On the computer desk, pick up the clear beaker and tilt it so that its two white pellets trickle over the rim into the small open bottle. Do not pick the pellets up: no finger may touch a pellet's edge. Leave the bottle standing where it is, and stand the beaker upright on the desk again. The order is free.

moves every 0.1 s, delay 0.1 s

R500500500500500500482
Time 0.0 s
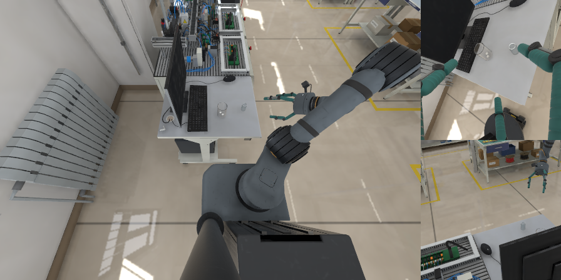C564 R586653382438560551562498579128e609557328

R492503502501499499500
R481509505503497497500
R469515508504495495500
R460518511505493494500
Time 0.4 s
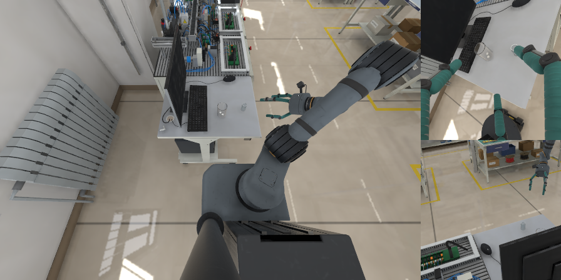C564 R580656384438560551559493580111e608557330

R457521512506492493500
R457523512506492493500
R459526512507492493500
R460528513507492493500
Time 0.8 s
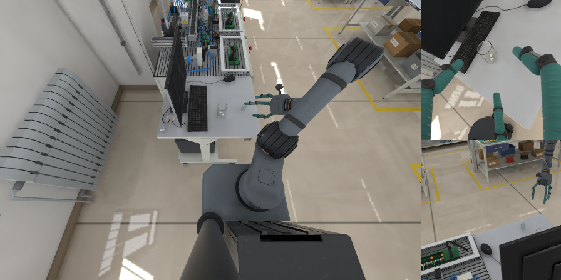C564 R562665389438562549548480586110e599561341

R464531513507492492500
R468533512507492492500
R475532511506493493500
R484528509505495494500
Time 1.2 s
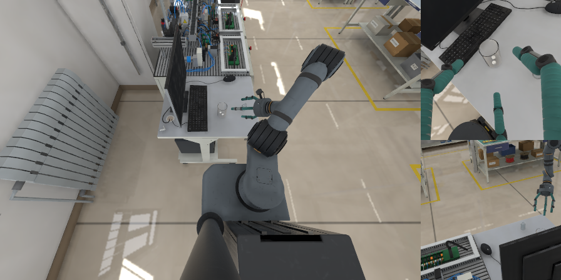C564 R546679394439563547534467588110e591572354

R491519506503497496500
R497508502
hold
hold
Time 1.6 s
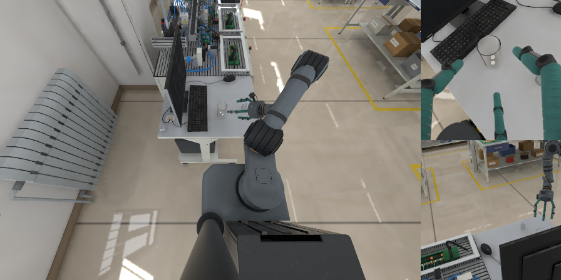C564 R543686396440564547528462588110e587580359

R499501501
R492509507
R484517512
R478522516
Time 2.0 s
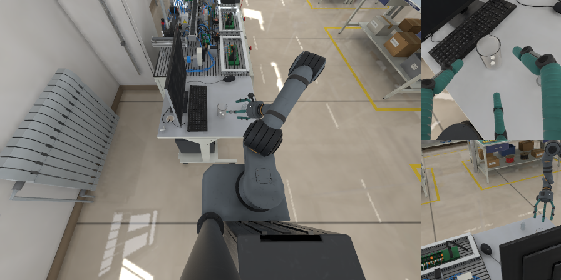C564 R541689398440564547528462588110e585582361

R477524518
R477524518
R479523516
R484518513
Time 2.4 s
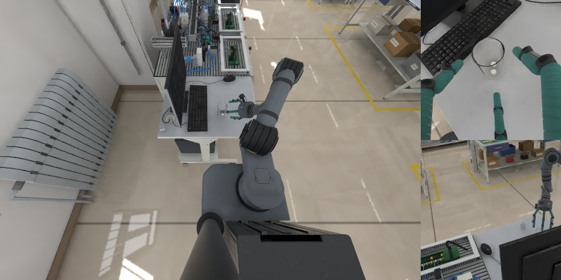C564 R531699406439564547528462588110e576592368

R488513509
R495506505
hold
R501500500
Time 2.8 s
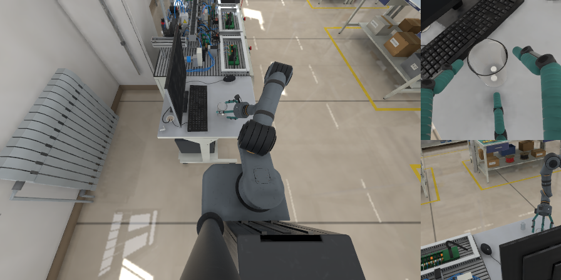C564 R526704409440564547529462588110e570598371

hold
R500500500500500500466
hold
R500500500
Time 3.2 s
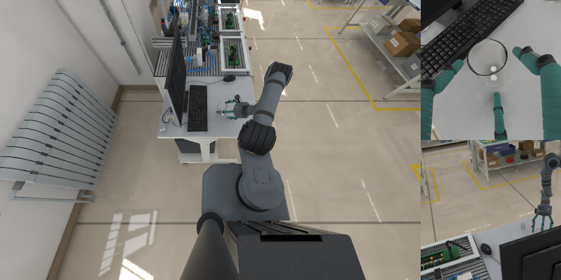C564 R526704409440564547529462588107e570598371

hold
hold
hold
hold
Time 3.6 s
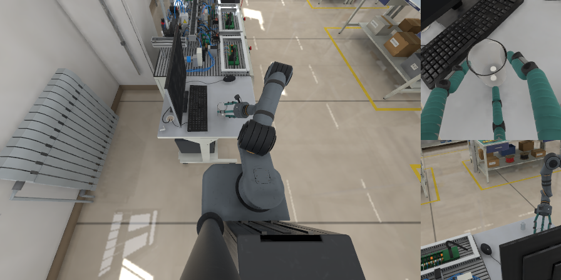C564 R526704409440564547529462588082e570598371

hold
R500499500500500499492
R500492500
R500482500
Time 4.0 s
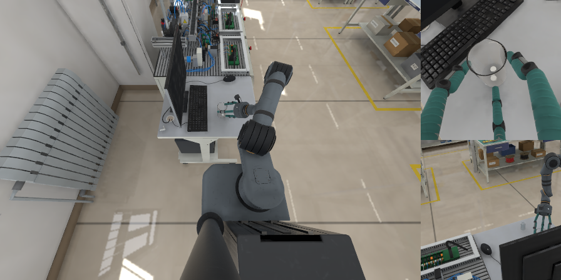C564 R526703409440565547528462588082e570597371

R500470500
R500462500
R499462500
R499467500
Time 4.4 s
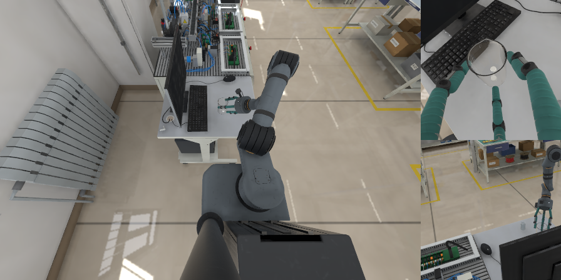C564 R527690409441565548528462588082e569585368

R500480501
R500493501
hold
hold
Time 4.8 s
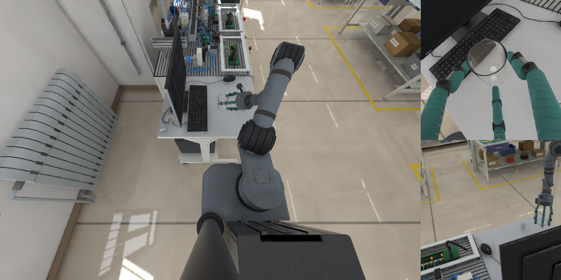C564 R526682409440565547528462588082e567577366

R503498501496507504500
R506496503492514508500
R508495505491518510500
R508495506490520510500
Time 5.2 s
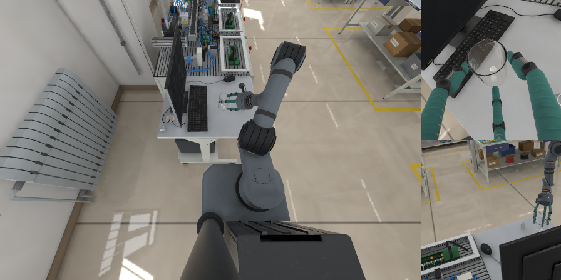C564 R528682410442564551543471586082e568576365

R509495506489521511500
R509496506489520511500
R511496506490520512500
R512496507490521512500
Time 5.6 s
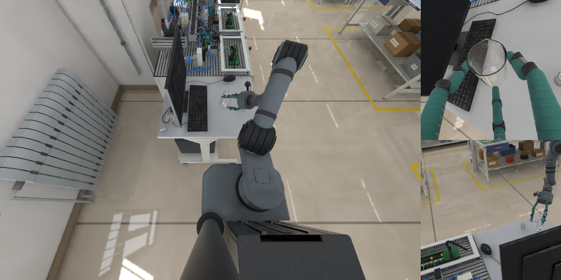C564 R532680413448563557571494570082e568575364

R512496508491521513500
R511497507491520513500
R512498507491520513500
R513498508492520513500
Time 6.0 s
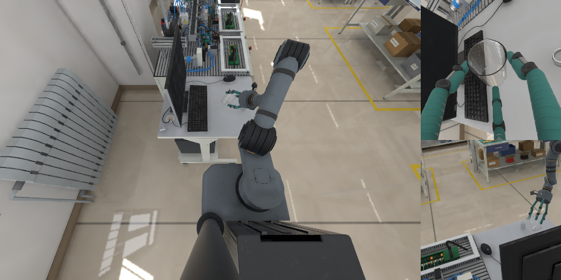C564 R537678416455562564588519544082e569574364

R513499508493521513500
R513500508493521514500
R513500507493520514500
R513500507493520515500
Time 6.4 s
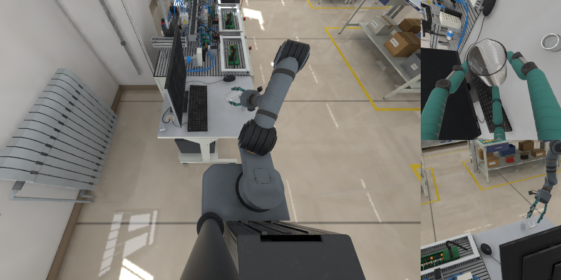C564 R543678420463561570590542511082e569574364

R512502507493520515500
R512503507494520515500
R512503507495521515500
R511504507495521515500
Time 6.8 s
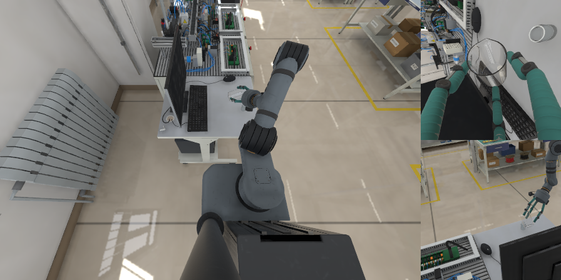C564 R549679423471560574576561480082e569575364

R510506506495520515500
R509506506496520515500
R508507505497520516500
R507508504497519516500
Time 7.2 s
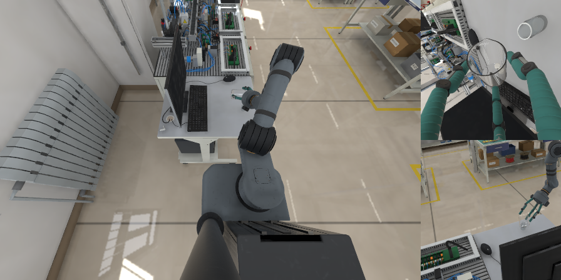C564 R552681425479560577553573458082e568578366

R507508503498518514500
R505509502498516512500
R503508501499513510500
R502505501499509508500
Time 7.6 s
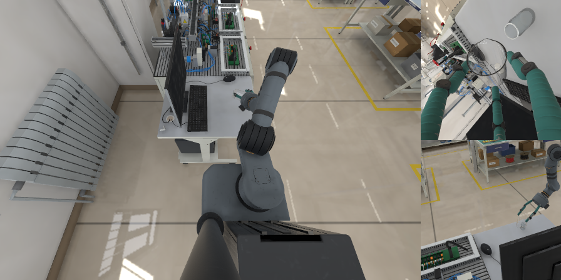C564 R555685427488559580519580444082e566583369

R502502501499505504500
R501501500
hold
hold
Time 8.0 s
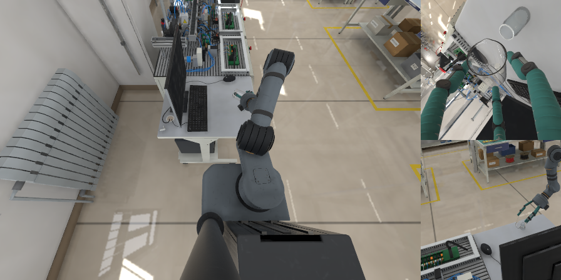C564 R556687427490559580511581442082e564584369

R499500504499504507500
R499502508498508514500
R501505508497509516500
R503506506498509515500
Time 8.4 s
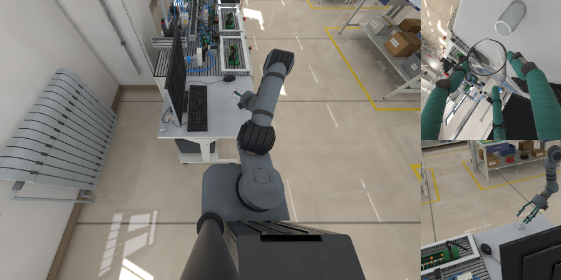C564 R556687429489559580496580440082e564585370

R505504503499508515500
R505502501499507515500
R505500501497507513500
R505499502494507511500
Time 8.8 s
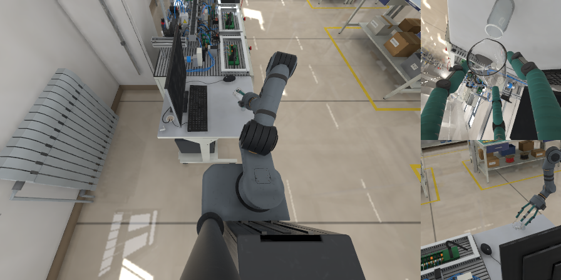C564 R558689431485558580470574440082e568587370

R503498502493507510500
R504498502493508510500
R505498503494507510500
R505498503494507511500
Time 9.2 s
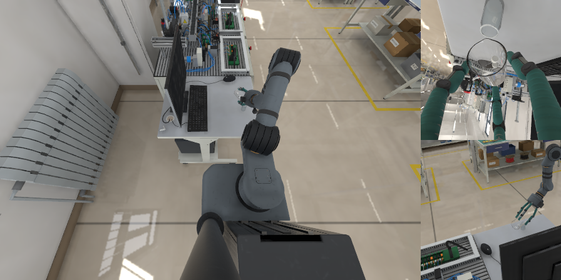C564 R559689432484564575452562437082e569583369

R505498502494507511500
R504499502495507511500
R504500501496507512500
R504501501496507512504
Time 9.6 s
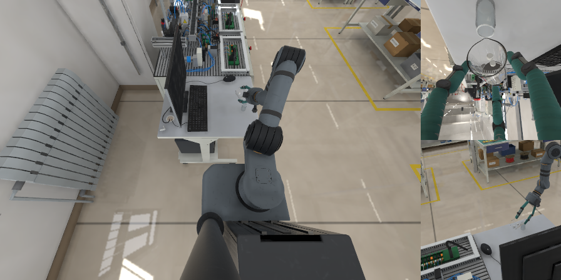C564 R561688433481567572438549438082e571581368

R506501501496507512500
R505500502497507512500
R505500501497507512500
R505501501497507512500
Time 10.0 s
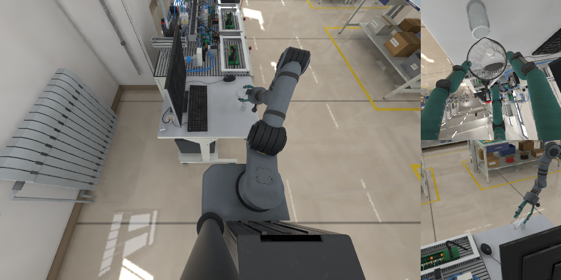C564 R563689433476567570423530444082e576582368

R505501500498507512500
R505500500499507511500
R503499500499504507500
hold
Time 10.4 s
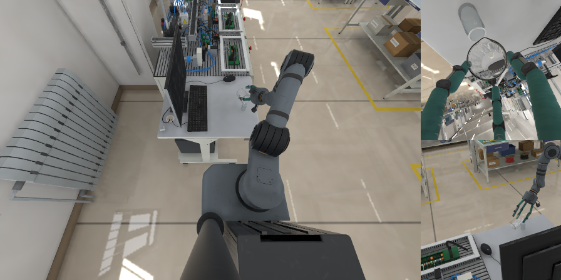C564 R565689433472565571413515452082e580584367

R500500500
hold
R500500500500500500490
R500499500502502501500
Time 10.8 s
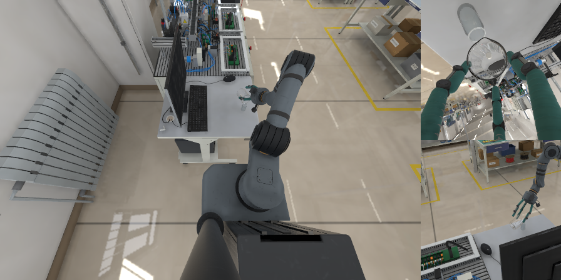C564 R566689433471565570413514452082e581584367

R501498499504503503500
R501498498506503504500
R501498499508501505500
R499499499509500507500
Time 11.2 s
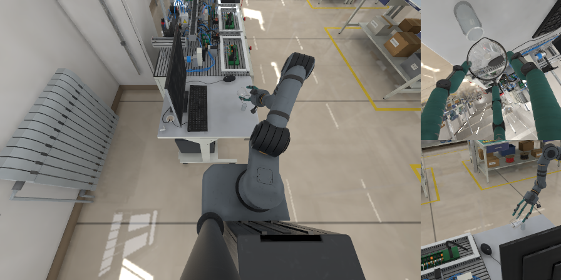C564 R566688433471559576411513456081e582586367

R500498499510500508500
R499498498511500507500
R500498498512500505500
R500498497511500504500
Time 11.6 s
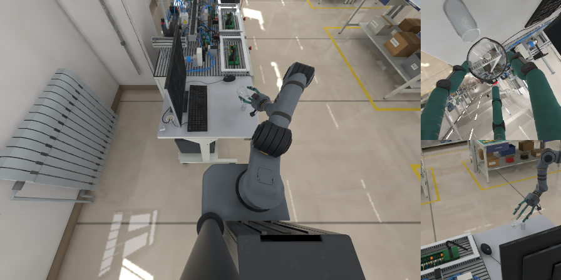C564 R565688432466543584410511458081e588596366

R500499497510500504500
R500499497509500503500
R500499497507500502500
R500499498504500501500
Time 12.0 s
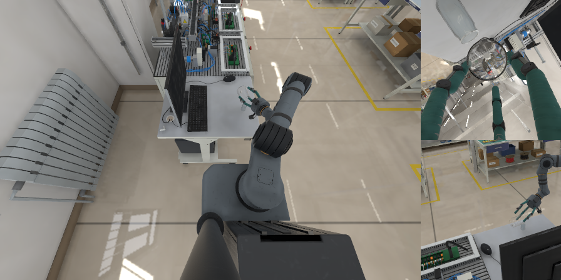C564 R565687431465529589409512460081e592606365

R500500499
hold
hold
R500500500501500500500
R500501500503500501500
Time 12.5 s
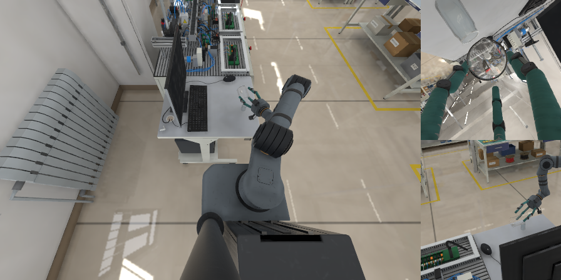C564 R566687431465527589409513460081e593608365

R501501499504500501500
R502500498505500501500
R501500497505500502500
R500500497504500502500
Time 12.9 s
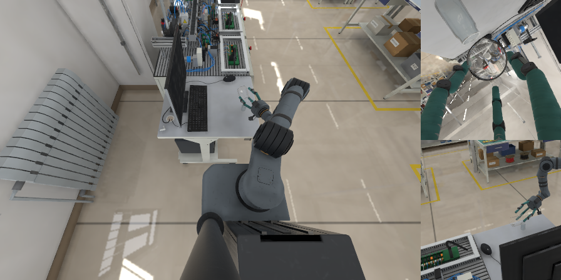C564 R566688430464522591409514461081e594613364

R500500497504500501500
R500499498505500501500
R501499498505500501500
R501499498504500501500
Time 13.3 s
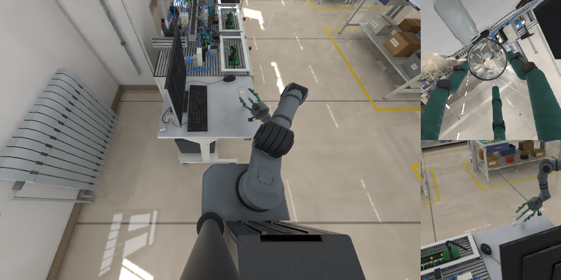C564 R566688429464515592409515462081e595618363

R501499498504500501500
R501500497505500502500
R501500497505500502500
R501500497504500501500
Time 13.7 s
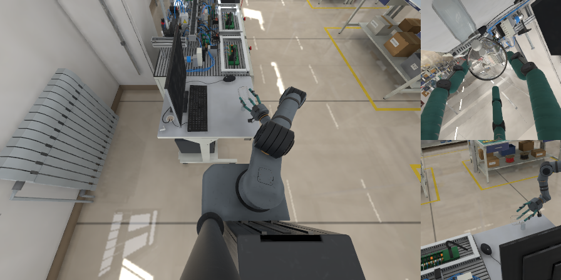C564 R566687428463508593409515463081e595623361

R501500498504500501500
R501500498504500501500
R500500498503500501500
hold
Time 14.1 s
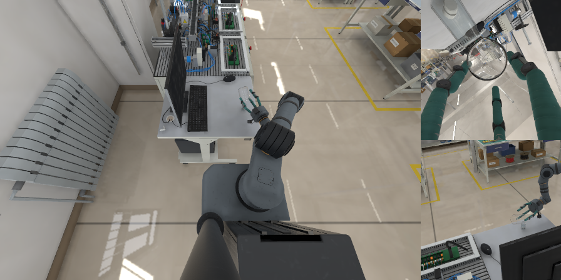C564 R567687427463502593408516463081e595627360

R500499500
hold
R499499500500500499500
R499494500501499494500
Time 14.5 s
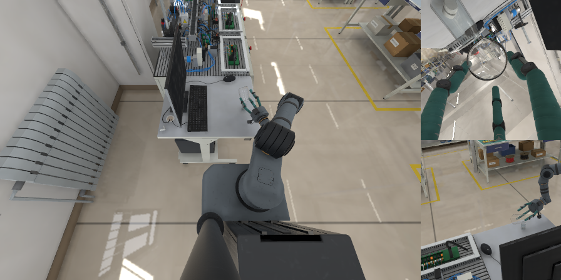C564 R567687427463501593408516464081e595628359

R498489500501498488500
R496485498501497482500
R494484497502496478500
R491485497503494475500
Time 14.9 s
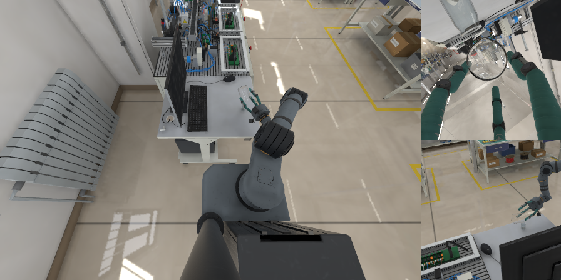C564 R566684427462505592412528462081e596620361

R489488496504492474500
R488490495504492474500
R488491494504491474500
R487493494504491474500
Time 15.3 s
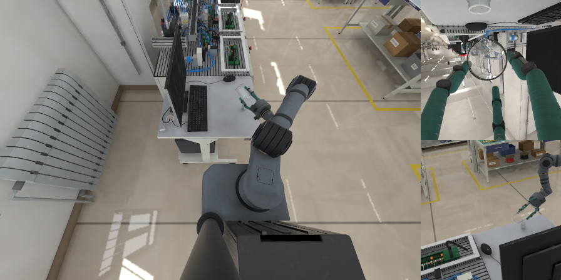C564 R561678425458519589437564457081e596606362

R486494494504490475500
R486495495504489475500
R487497494505488475500
R487498494505488476500
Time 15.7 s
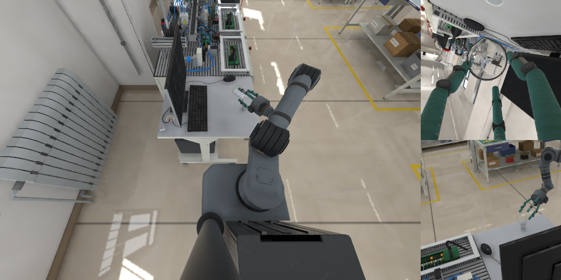C564 R556675422455531584474585454081e592594363

R486498494505488476500
R486499494505487476500
R486499494505486477500
R487500493504485478500
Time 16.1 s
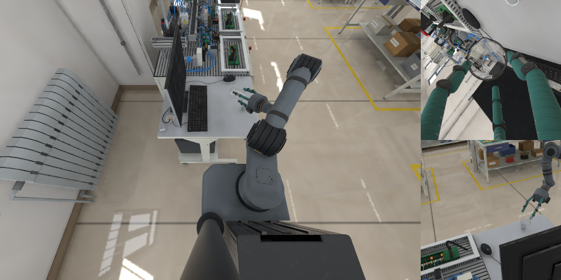C564 R550675419453542578516590460081e586585363

R488501493505484478500
R488501494505484478500
R487502494505484478500
R487503494505483478500
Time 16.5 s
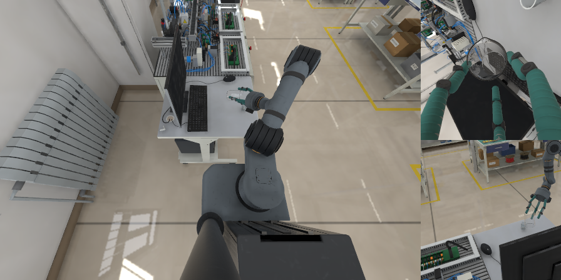C564 R544675417452553570554580475081e579577363

R488503494505482479500
R489503494505482480500
R489504495505481481500
R489505495505481481500
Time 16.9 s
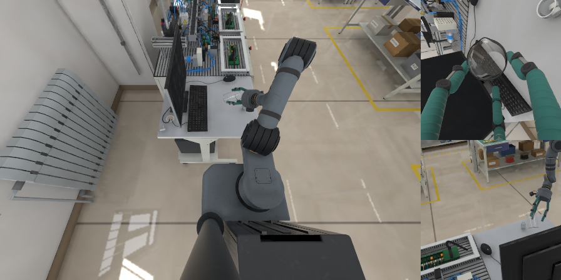C564 R539676414454564562581559500081e571571362

R490505495505480481500
R490506494505480482500
R491507495505479482500
R491507495505479483500
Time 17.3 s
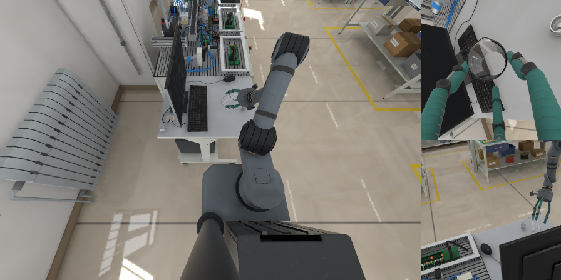C564 R534679412456573553590533530081e564568362

R491508495504479483500
R492509496504478484500
R493510496504477484500
R494511496504477485500
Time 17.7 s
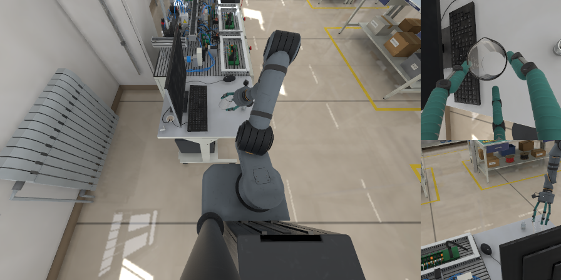C564 R531683410460580544580507560081e557566363

R495512497504478486500e489504506
R495514497503478486500e489506508
R497516497503480488500
R497520498502486492500
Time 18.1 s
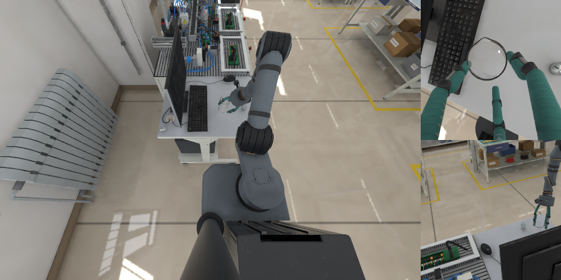C564 R528688408465587535553488584081e551568365

R497523498501493496500
R499522499
R500517500
R500511500
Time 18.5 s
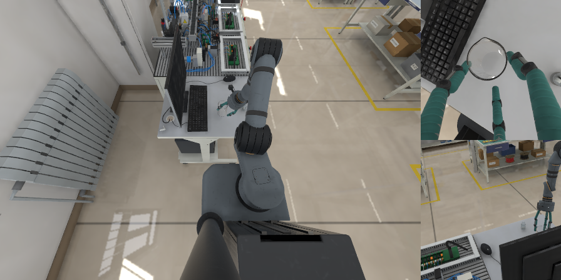C564 R527698407467589531540483590081e549575369

R500506500
R500503500
hold
hold
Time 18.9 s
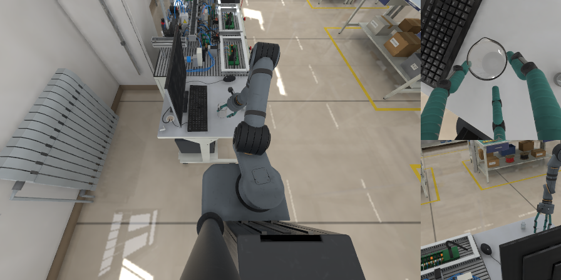C564 R527701408467589532540483590081e549579370

R500500500500500500529
hold
hold
hold
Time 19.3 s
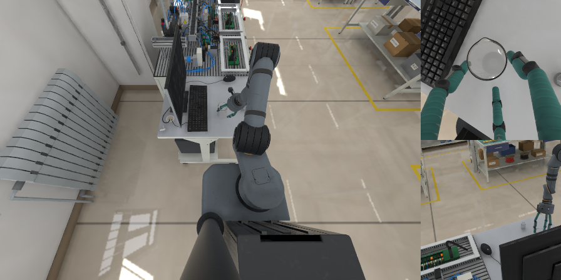C564 R527701407467589532540482590088e549579370

hold
hold
hold
hold
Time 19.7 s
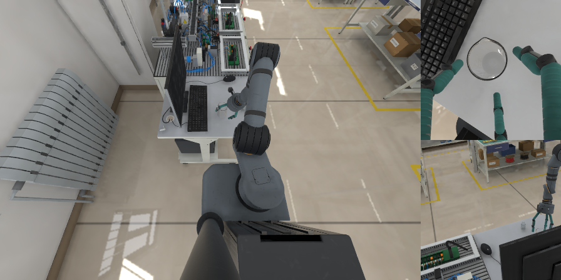C564 R527701407467589532540483590110e549579370

R502494498
R506483494
R511470490
R514459487
R514454486
